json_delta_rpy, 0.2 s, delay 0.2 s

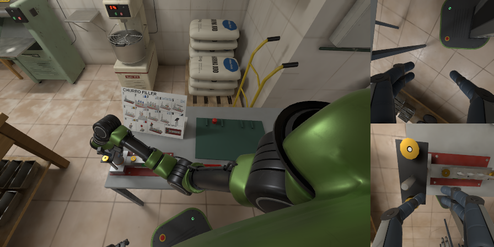R 542 128 1027, -2 -4 -100, -35 -94 5, 30, tips 0 -22 145, 12 25 147, -12 25 146. L 139 216 892, 27 -2 -96, -96 7 -27, 70, tips 0 44 145, 12 -43 147, -12 -43 147. Base. Head -28 54. Camera 97 -34 1731, 51 -27 -81, -47 -88 0

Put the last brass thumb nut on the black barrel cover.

{"right": {"position": {"x": -3.1, "y": 12.4, "z": 0.0}, "grip": 0.25, "thumb": {"thumb_x": 0.0, "thumb_y": -2.4, "thumb_z": 0.5}}, "left": {"grip": 0.56}}
